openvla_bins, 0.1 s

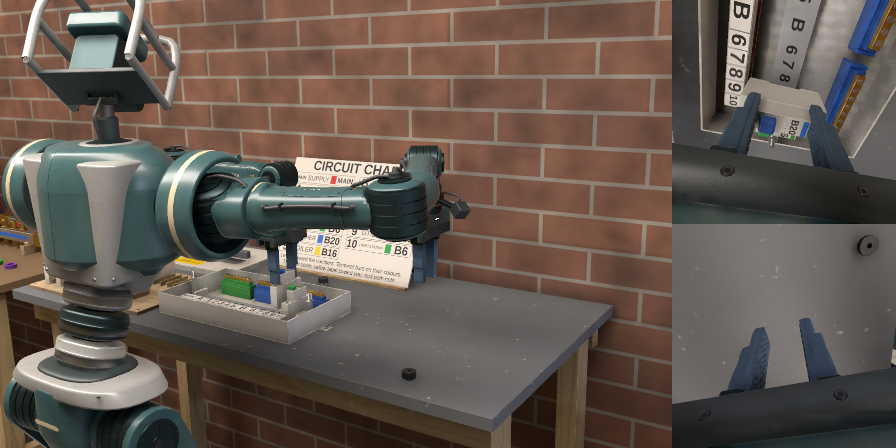R 166 92 1451, 3 97 22, -58 20 -79, 30. L -110 107 1630, 3 98 22, 58 -19 79, 44. Base. Camera 569, -3 -97 -23

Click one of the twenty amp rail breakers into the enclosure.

128 128 128 128 128 128 69 129 129 128 128 128 128 82 128 128 128
